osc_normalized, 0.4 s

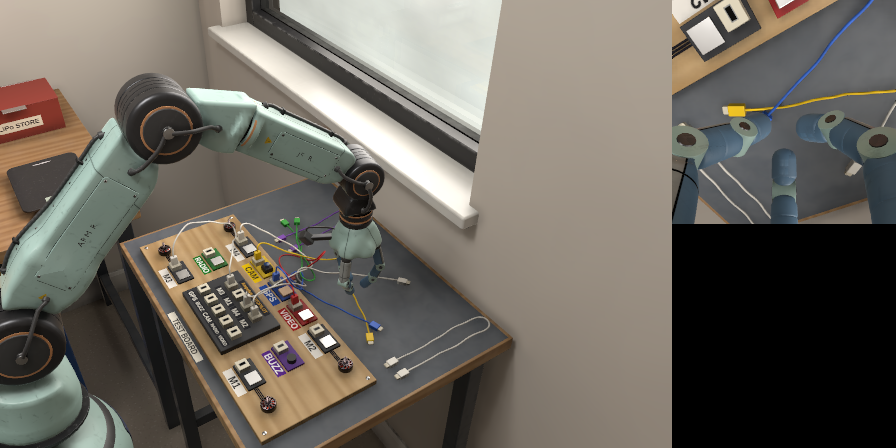R 468 -252 106, 0 0 -100, 98 19 0, 21, tips 0 -19 147, 15 9 146, -16 9 147. Base. Camera -279 -744 934, 64 46 -61, 58 -81 0

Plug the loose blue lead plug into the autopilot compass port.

[0.020, -0.197, -0.163, -0.065, -0.024, -0.706, 0.70, 0.000, 0.000, 0.000, 0.000, 0.000, 0.000, 0.000, 0.000, 0.000, 0.000, 0.000, 0.000]
